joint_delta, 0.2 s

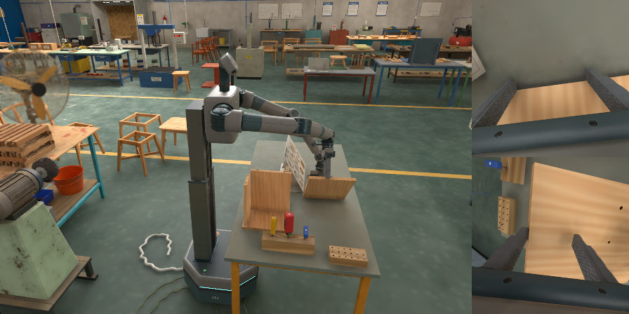R joints 88 0 -117 63 -96 95 63, 682 -99 254, 2 -55 -83, -2 83 -55, 82. L joints 70 16 -121 55 -59 36 115, 674 83 16, 1 -37 -93, 100 4 0, 128. Torso joints 886. Base. Camera 409 -1860 1220, -14 89 -44, 99 15 -1

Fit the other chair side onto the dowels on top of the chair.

R499420501421512541486498 L434539627467575525335500 B500500500
